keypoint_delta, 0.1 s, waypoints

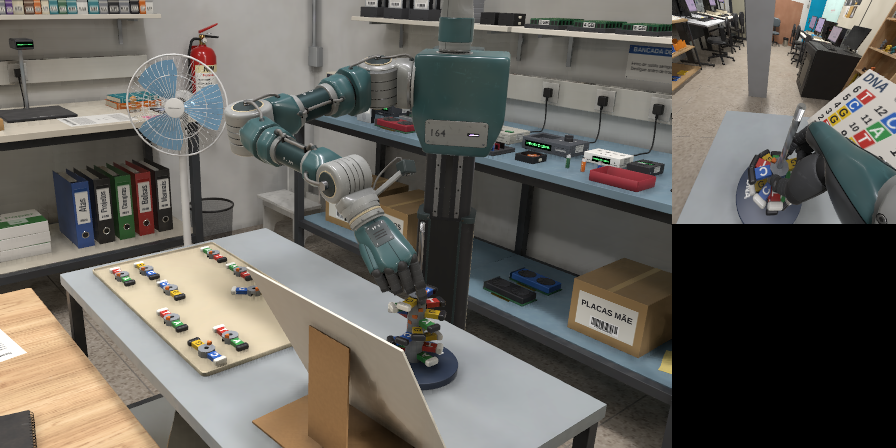R 140 468 1000, 40 91 11, 28 0 -96, 14, tips 16 27 124, 16 66 125, 6 45 63, -10 42 56, -22 42 51. Base. Camera 1457, 1 33 94, 100 -2 0

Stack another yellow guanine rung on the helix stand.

R500500500498501504501501495t500499500i500501500m500500500r500500500l500500500 B500500500
